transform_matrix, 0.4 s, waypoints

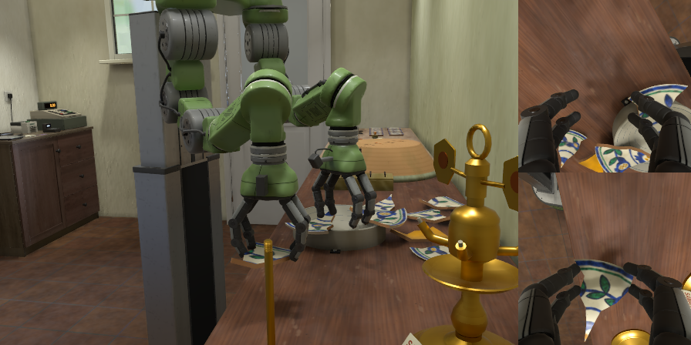R 397 -436 108, 0 0 -100, 98 18 0, 61, tips 18 -42 147, 18 35 146, -18 43 147, -18 -45 146. L 448 -206 109, 0 -1 -100, -90 43 0, 75, tips 18 45 147, 18 -46 147, -18 -45 147, -18 45 147. Base. Camera 750 -1139 392, -46 87 -19, 89 46 -3
right matrix: -0.181 0.983 0.001 0.397 0.983 0.181 0.003 -0.436 0.003 0.001 -1.000 0.108; gripper: 0.061; thumb: 0.018 -0.042 0.147; index: 0.018 0.035 0.146; middle: -0.018 0.043 0.147; ring: -0.018 -0.045 0.146
left matrix: -0.434 -0.901 -0.004 0.448 -0.901 0.434 -0.010 -0.206 0.011 0.000 -1.000 0.109; gripper: 0.075; thumb: 0.018 0.045 0.147; index: 0.018 -0.046 0.147; middle: -0.018 -0.045 0.147; ring: -0.018 0.045 0.147
base: 0.000 0.000 0.000

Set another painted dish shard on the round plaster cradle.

right matrix: -0.156 0.988 0.001 0.409 0.988 0.156 0.005 -0.411 0.004 0.002 -1.000 0.108; gripper: 0.046; thumb: 0.019 -0.032 0.145; index: 0.018 0.021 0.143; middle: -0.018 0.025 0.144; ring: -0.018 -0.026 0.145
left matrix: -0.479 -0.878 -0.005 0.456 -0.878 0.479 -0.008 -0.180 0.009 0.001 -1.000 0.109; gripper: 0.104; thumb: 0.018 0.061 0.147; index: 0.018 -0.061 0.147; middle: -0.018 -0.062 0.147; ring: -0.018 0.062 0.147
